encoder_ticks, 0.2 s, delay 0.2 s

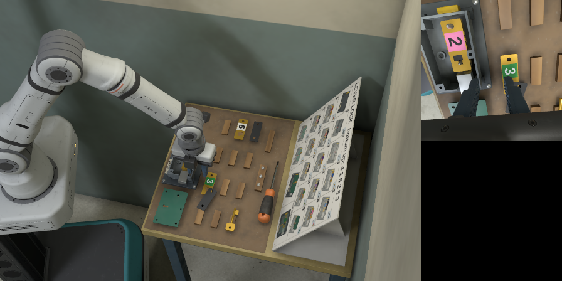R joints 2 30 114 0 36 -71, 539 -17 60, 0 0 -100, 94 -35 0, 34. Torso joints 516. Base. Camera 645 -918 1544, -4 56 -83, 100 -6 -8
2070,2389,3349,2043,2453,1238,34,516,0,0,2048

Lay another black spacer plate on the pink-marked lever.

2138,2421,3310,2044,2461,1291,34,516,0,0,2048
